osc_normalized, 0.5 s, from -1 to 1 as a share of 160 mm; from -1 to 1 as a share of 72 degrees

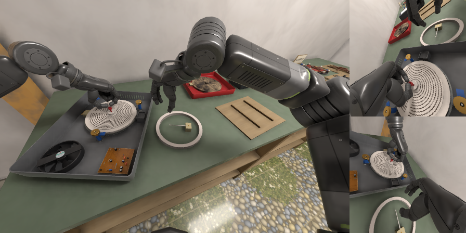R 547 -57 133, 0 0 -100, 84 54 0, 42, tips 15 18 124, 24 75 125, 6 75 125, -10 40 66, -22 39 59. L 628 148 75, 0 0 -100, -54 84 0, 0, tips 17 -37 106, 19 -54 108, 7 -43 74, -10 -41 65, -22 -39 59. Base. Head -12 28. Camera 238 -18 386, 69 -18 -70, -19 -98 6

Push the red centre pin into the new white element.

[-0.002, -0.001, 0.002, 0.000, 0.000, 0.000, 0.12, 0.000, 0.000, 0.000, 0.000, 0.000, 0.000, 0.000, 0.000, 0.000, 0.000, 0.000, 0.000, 0.000, 0.000, 0.000, -0.007, 0.008, -0.107, 0.000, 0.000, 0.000, 1.00, 0.000, -0.025, 0.000, 0.007, 0.009, 0.001, 0.000, 0.000, 0.000, 0.000, 0.000, 0.000, 0.000, 0.000, 0.000, 0.000, 0.000, 0.000, 0.000, 0.000]
